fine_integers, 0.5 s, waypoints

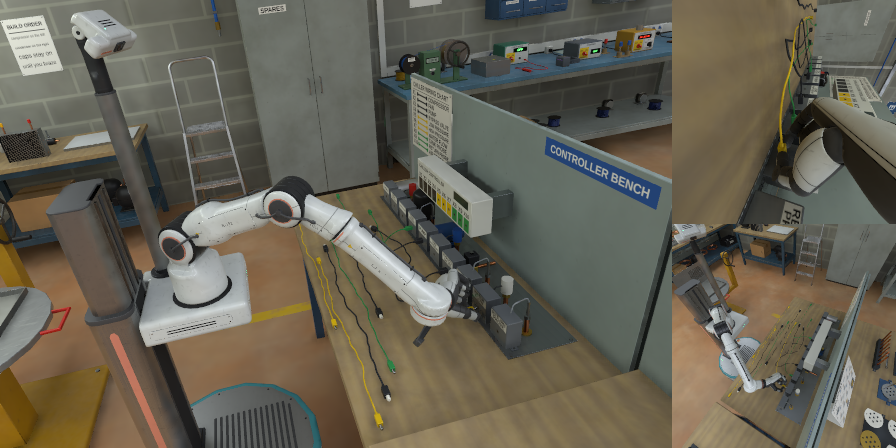R 803 -215 33, 79 2 -62, -3 100 0, 1, tips 25 51 155, 26 80 157, 9 65 88, -14 61 79, -32 60 72. Base. Camera 278 -1170 912, 15 87 -47, 97 -22 -11
80290,-21475,3259,-288,22357,181,54,2458,5051,15453,2578,8017,15671,923,6453,8837,-1430,6117,7867,-3157,5973,7164,0,0,0

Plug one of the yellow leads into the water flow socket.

80990,-21502,3232,-275,22337,159,14,2574,5969,15047,2755,7018,15174,923,6451,8773,-1498,6198,7817,-3087,5977,7202,23,9,0
